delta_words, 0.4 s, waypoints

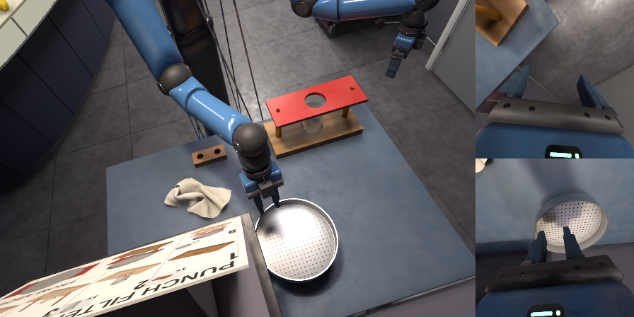R -16 724 300, 12 95 -29, 93 0 37, 34. L 434 714 768, 0 100 0, 59 0 81, 94. Base. Camera 886, -11 84 53, 99 13 0

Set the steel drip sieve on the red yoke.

R left 46 down 38 near 65 tipnear 5 cw 21 tipright 1 L right 0 B500500500
